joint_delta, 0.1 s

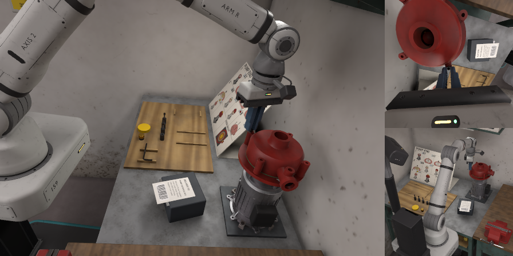R joints -10 36 78 0 67 75, 668 102 294, -1 0 -100, -91 -41 1, 8. Torso joints 476. Base. Camera 507 -429 637, 1 82 -58, 99 7 11

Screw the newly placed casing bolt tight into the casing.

R499501499501495713510
